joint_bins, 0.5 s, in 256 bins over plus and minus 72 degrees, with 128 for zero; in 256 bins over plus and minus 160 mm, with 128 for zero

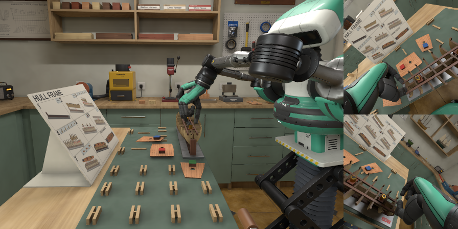R joints 109 109 -91 131 73 -59 29, 421 -406 152, 15 -1 -99, 99 -6 15, 4, tips 17 33 106, 18 61 108, 7 43 74, -10 40 66, -21 39 60. L joints 112 17 -93 104 77 -85 85, 444 -66 139, -17 1 -98, -98 5 17, 4, tips 16 -33 124, 16 -60 125, 7 -44 74, -10 -40 66, -21 -39 59. Torso joints 245. Base. Camera 597 786 335, -9 -98 -19, -100 9 1

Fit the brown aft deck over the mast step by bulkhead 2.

128 128 128 128 128 128 128 10 128 128 128 128 128 128 128 128 128 128 128 128 128 128 128 121 134 127 126 132 130 120 10 128 128 128 128 128 128 128 128 128 128 128 128 128 128 128 128 128 128 128
